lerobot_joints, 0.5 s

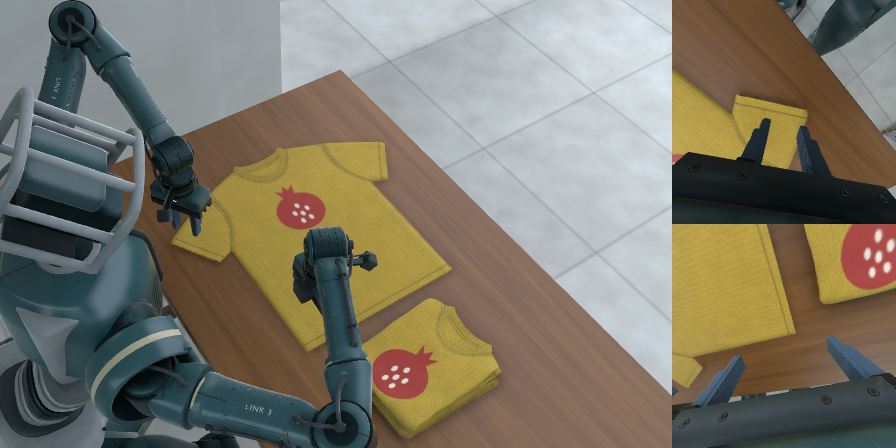R joints 101 57 -84 120 106 -94 69, 372 -195 928, -1 10 -99, -5 -99 -10, 110. L joints 135 40 -128 140 -72 62 -63, 283 152 865, 1 0 -100, -53 85 -1, 36. Torso joints 268. Base. Camera -72 -831 2132, 38 50 -78, 83 -56 4
{"right_j1.pos": 101.1, "right_j2.pos": 56.5, "right_j3.pos": -84.3, "right_j4.pos": 120.5, "right_j5.pos": 106.2, "right_j6.pos": -94.5, "right_j7.pos": 68.8, "right_grip.pos": 100, "left_j1.pos": 134.9, "left_j2.pos": 39.9, "left_j3.pos": -128.4, "left_j4.pos": 140.3, "left_j5.pos": -72.2, "left_j6.pos": 61.9, "left_j7.pos": -63.4, "left_grip.pos": 33, "t1.pos": 267.5, "forward.pos": 0.0, "left.pos": 0.0, "turn_left.pos": 0.0}

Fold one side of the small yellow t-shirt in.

{"right_j1.pos": 107.9, "right_j2.pos": 51.0, "right_j3.pos": -93.5, "right_j4.pos": 122.6, "right_j5.pos": 104.8, "right_j6.pos": -92.4, "right_j7.pos": 71.9, "right_grip.pos": 100, "left_j1.pos": 135.0, "left_j2.pos": 39.9, "left_j3.pos": -128.3, "left_j4.pos": 140.3, "left_j5.pos": -72.0, "left_j6.pos": 62.0, "left_j7.pos": -63.5, "left_grip.pos": 33, "t1.pos": 266.8, "forward.pos": -0.1, "left.pos": 0.2, "turn_left.pos": 0.0}
